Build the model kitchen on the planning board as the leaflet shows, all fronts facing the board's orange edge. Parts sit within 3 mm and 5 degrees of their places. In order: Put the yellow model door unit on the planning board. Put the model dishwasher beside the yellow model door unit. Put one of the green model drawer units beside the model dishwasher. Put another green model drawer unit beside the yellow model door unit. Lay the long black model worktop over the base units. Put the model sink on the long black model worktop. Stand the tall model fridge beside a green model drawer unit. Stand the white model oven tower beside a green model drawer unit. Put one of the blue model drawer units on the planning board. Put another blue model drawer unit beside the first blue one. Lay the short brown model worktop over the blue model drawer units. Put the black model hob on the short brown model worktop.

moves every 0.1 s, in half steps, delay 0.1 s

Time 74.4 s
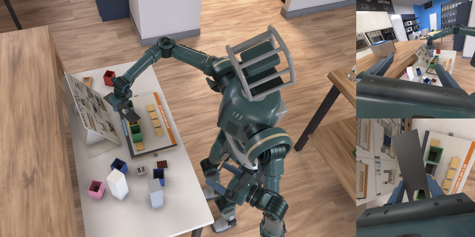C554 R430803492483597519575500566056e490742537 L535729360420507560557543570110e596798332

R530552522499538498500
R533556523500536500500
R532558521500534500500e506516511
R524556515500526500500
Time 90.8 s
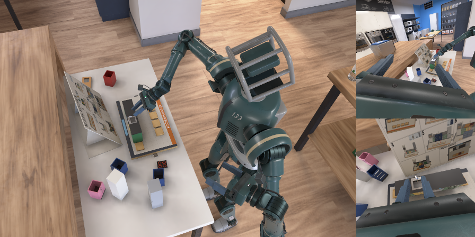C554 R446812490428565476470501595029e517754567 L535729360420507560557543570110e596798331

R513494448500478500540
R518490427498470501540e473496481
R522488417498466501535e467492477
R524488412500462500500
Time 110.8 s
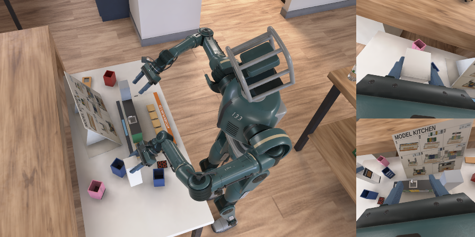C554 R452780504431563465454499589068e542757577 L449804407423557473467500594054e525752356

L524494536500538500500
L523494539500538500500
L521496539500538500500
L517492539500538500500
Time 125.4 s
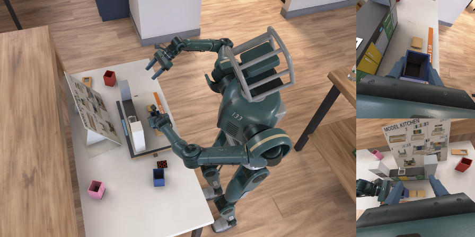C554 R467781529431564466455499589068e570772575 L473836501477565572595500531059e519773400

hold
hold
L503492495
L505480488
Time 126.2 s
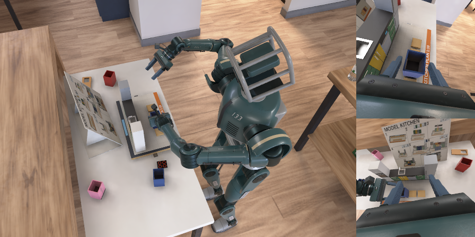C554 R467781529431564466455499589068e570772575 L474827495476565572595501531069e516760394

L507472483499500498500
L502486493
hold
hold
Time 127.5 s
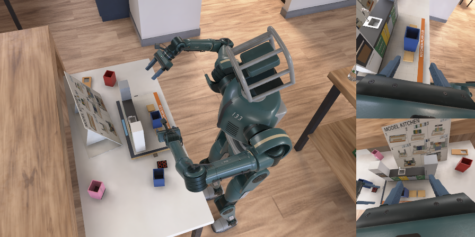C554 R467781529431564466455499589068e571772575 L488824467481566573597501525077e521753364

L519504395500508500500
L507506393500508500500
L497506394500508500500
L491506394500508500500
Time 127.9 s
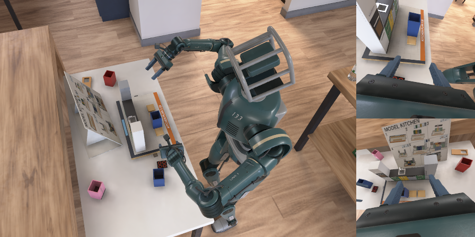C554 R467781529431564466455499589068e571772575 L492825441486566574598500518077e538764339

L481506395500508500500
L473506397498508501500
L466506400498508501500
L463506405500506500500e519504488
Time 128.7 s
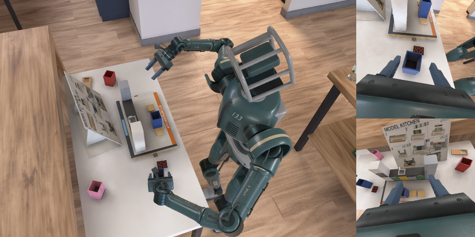C554 R467781529431564466455499589068e571772575 L482826404493566575600500509077e550769331

L500500500500500500500
hold
L499504504
L497522518
L497540530500502500500
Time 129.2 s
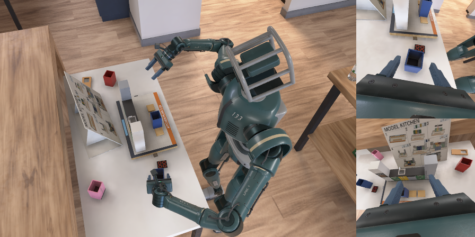C554 R467781529431564466455499589068e571772575 L481827404493566575600500509077e550769331

L498544532
L497538528498502501500
L499530521
L499522517
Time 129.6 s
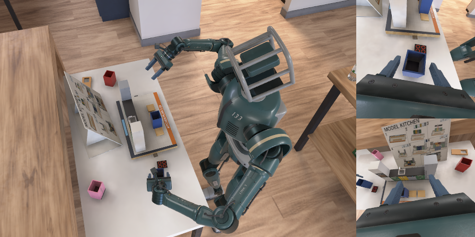C554 R467781529431564466455499589068e571772575 L481836411495566575600500507077e546775336

L501512510
hold
hold
hold
hold
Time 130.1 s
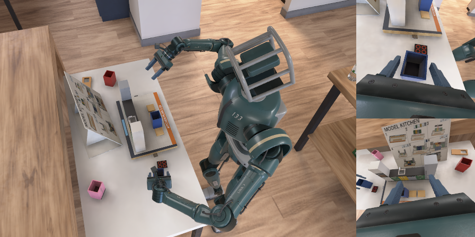C554 R467781529431564466455499589068e571772575 L481838413494566575600500507077e545776337

hold
L497500499
hold
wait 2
L500500500499500498460
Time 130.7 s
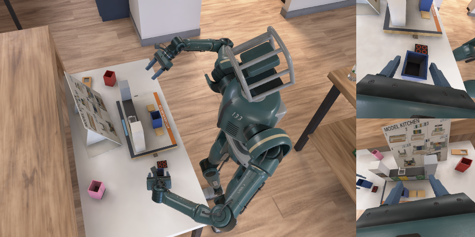C554 R467781529431564466455499589068e571772575 L481838412494566575600500507077e545776337

L500500500499500498460
L500500500500500500460
L500500500500500500460
L500500500500500500460
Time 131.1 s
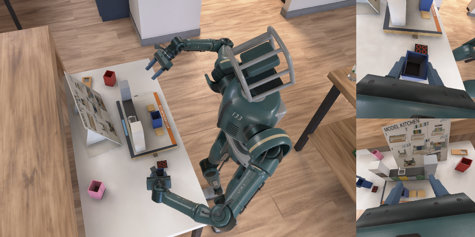C554 R467781529431564466455499589068e571772575 L481838412495566575600500507054e545776337

L500500500500500500490
L500484500500500500490
L500456500500500500490
L498428501
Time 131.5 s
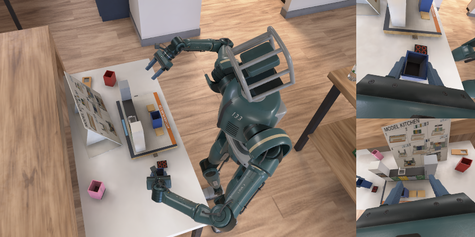C554 R467781529431564466455499589068e571772575 L481834412495566575600500508053e545773336

L498408501
L498400501e501446483
L498398501502502499500e501444485
L498410501
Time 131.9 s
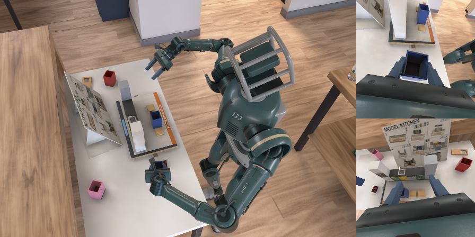C554 R467781529431564466455499589068e571772575 L480813413495566575600500507053e546762332

L498430501
L498456501
L500480500
hold
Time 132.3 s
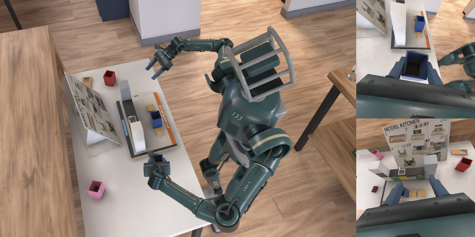C554 R467781529431564466455499589068e570772575 L480803413495566575600499507053e546758331

L500500500
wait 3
L501502502
hold
hold
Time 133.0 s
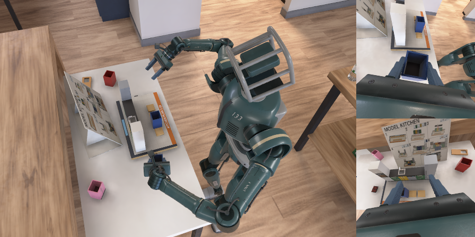C554 R467781529431564466455499589068e570772575 L480803413495566575600499507053e546758331

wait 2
B499498502
B498495504
B497492506
B497489508
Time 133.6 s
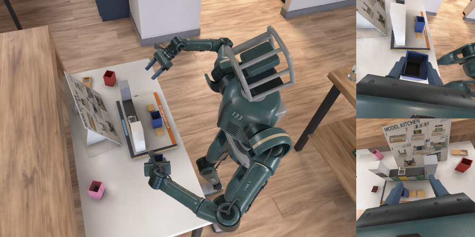C554 R467781530431564465454499589068e569772577 L481803414495566575600499508053e547758333

B496486510
B495484512
B494482514
B493480516
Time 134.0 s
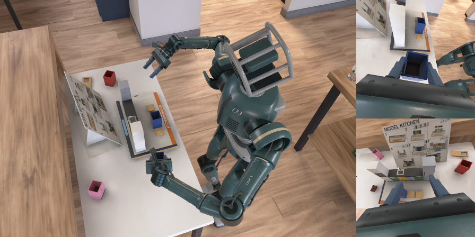C554 R464781533433564463451499587068e565772583 L482803417492566575599499511053e551758338

B492478517
B492475519
B491472521
B491471523
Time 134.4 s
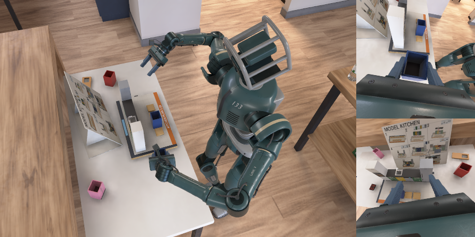C554 R460781536434564459447499585068e560772590 L484803421488566574599500516053e556758345

B490469524
B489467525
L500500500 B489466526
B489464527
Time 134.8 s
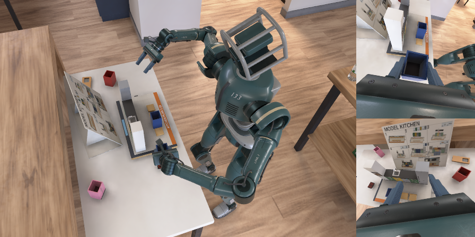C554 R453781541438564454440499580068e547772605 L487803429482566573597500524053e565758360

B489463528
B488462529
B487462530
B487461530
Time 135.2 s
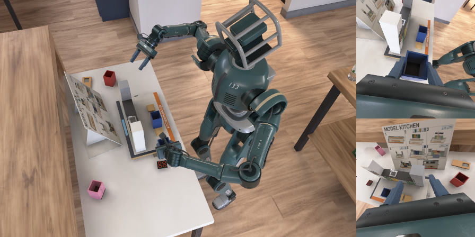C554 R445781547442564449433499574068e533772618 L489803437476566571595499533053e573758376

B488460530
B487459531
B487459531
B487459531
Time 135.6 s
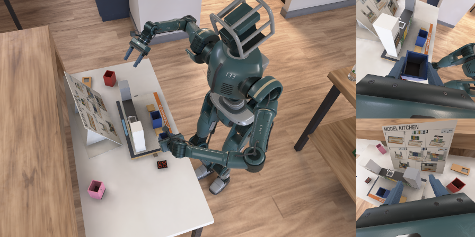C554 R437781551447564444427499568068e518772630 L490803447469566568591499541053e580758393

B488459531
B487460531
B487460531
B488461530
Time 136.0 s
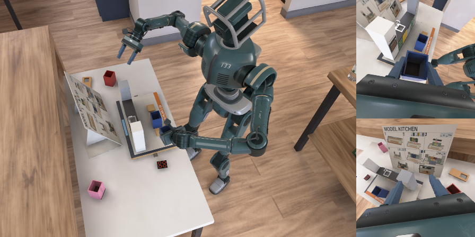C554 R428781555453564439421499561068e501772641 L490803456463566565587499550053e585758411

B488462529
B488463528
B489464528
B489465527
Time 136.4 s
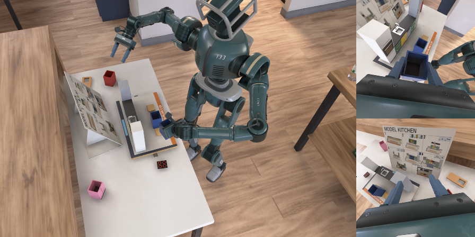C554 R419781558458564435416499554068e485772650 L490803464458566562582500557053e588758428

B489467525
B490469524
B490470523
B491472521
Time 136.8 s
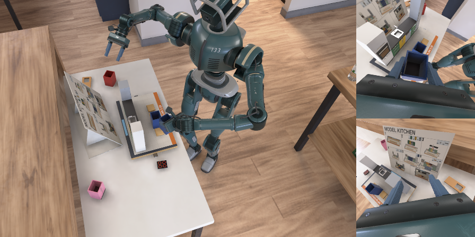C554 R413781559462564433412499548068e474772655 L489803471454566559578500562053e589758439

B492474519
B493477518
B493479517
B493481515
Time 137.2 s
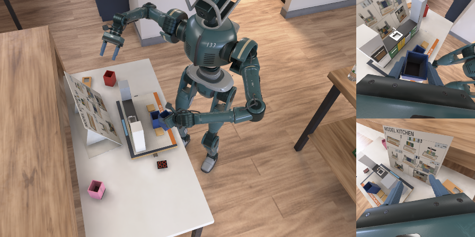C554 R406781560467564430409499542068e459772660 L488803477450566556574499567053e590758453

B494484512
B495486510
B496489509
B497491507
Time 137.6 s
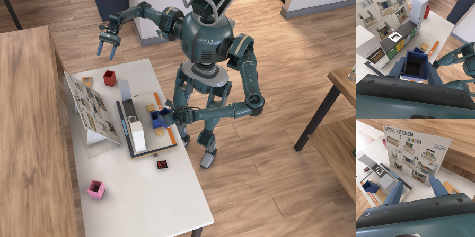C554 R402781561469564429408499539068e452772663 L487803480448566554572499569053e590758460

B498494505
hold
hold
hold
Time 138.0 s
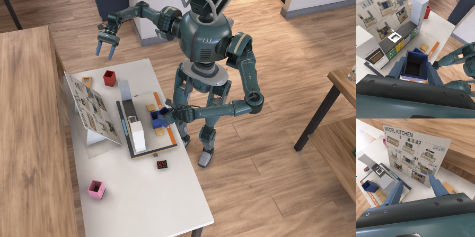C554 R402781561470564429408499539068e451772663 L487803481448566554571499570053e590758461

L486498528500510500500
L470496558500520500500
L458494579500528500500
L455492588500532500500
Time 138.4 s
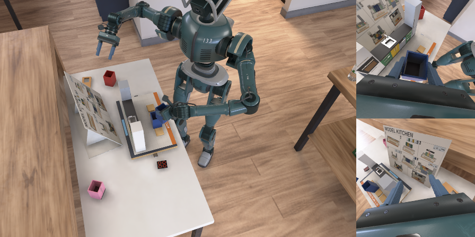C554 R402781561470564429408499539068e451772663 L483803489453566559578499563053e585758461

L451492596500534500500
L450496594501534502500
L456512586501532502500e415510523
L464530570501526502500
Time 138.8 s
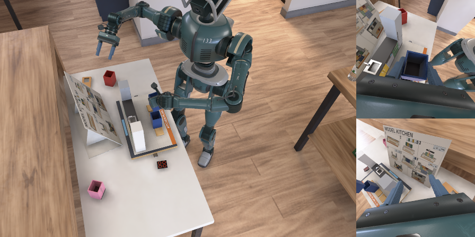C554 R402781561470564429408499539068e451772663 L472803511472566569592499538053e562760465

L479552545500516500500
L490570522500508500500
L498578507
L501578502498500501500
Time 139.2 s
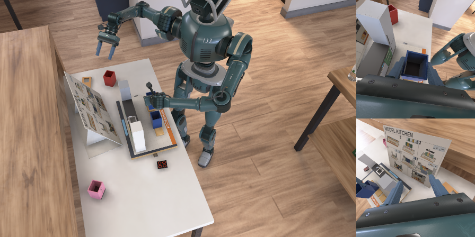C554 R402781561470564429408499539068e451772663 L469814517478566572595499530053e555765469

L500568500
L500556500
L502532499
hold
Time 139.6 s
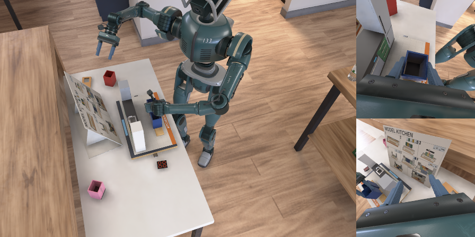C554 R402781561470564429408499539068e451772663 L469828517477566571595500531053e554774472

hold
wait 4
L497498499
hold
hold
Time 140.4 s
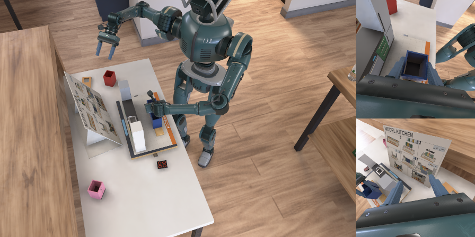C554 R402781561470564429408499539068e451772663 L469828517477566571595500531053e554774472

hold
L504508492
L505516484
L505520484499500498500
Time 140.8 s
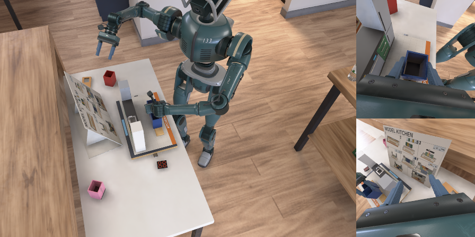C554 R402781561470564429408499539068e451772663 L469829516477566571595500531053e554774472

L503518491
L501518497
L500516500
L501512502
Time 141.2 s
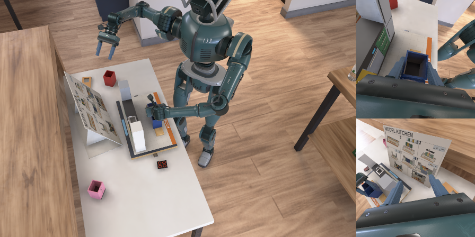C554 R402781561470564429408499539068e451772663 L470833514478567571595499531053e554777473

hold
hold
L500500500500500500515
hold
hold
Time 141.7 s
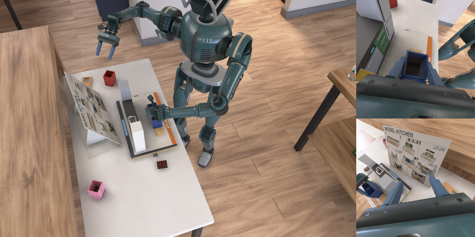C554 R402781561470564429408499539068e451772663 L470834514478567571595499531057e554777473

L500500500
L501498497
L503490491
L505478484
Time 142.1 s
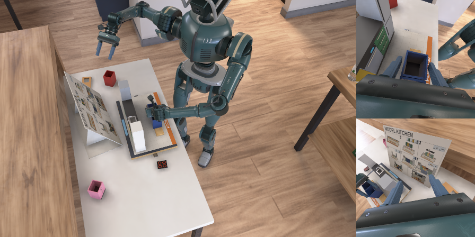C554 R402781561470564429408499539068e451772663 L470834514478567571595499531068e555777473

L507466475e510474486
L509460470
L510462472
L508470479
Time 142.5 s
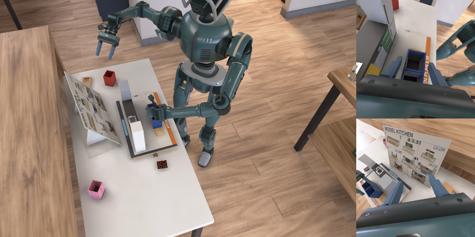C554 R402781561470564429408499539068e451772663 L471826509478567571595499531068e557772470

L503484489
hold
L500500500
hold
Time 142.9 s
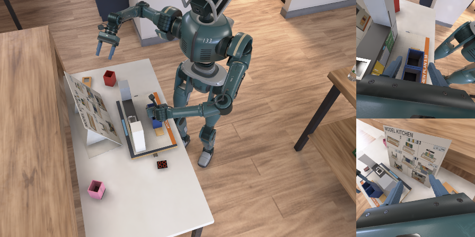C554 R402781561470564429408499539068e451772663 L472823506478567571595499531068e558771469

hold
hold
R482520508504494499511 L513494487500490500500
R462540519510486497500 L528484476500478500500
R445556526513480496500e482494491 L541476466500470500500
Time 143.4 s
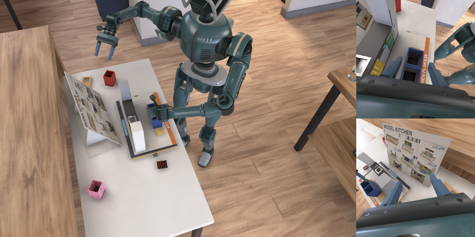C554 R398785563474566430406499534079e450771663 L475822504472567569593500538068e564769467

R438566528513478496500e474492485 L547472464500466500500
R433572532515478495500e466488479 L550472459500464500500
R433570532516478497500e461482477 L550472459500464500500
R435570532516478497500e457480472 L550472459500464500500
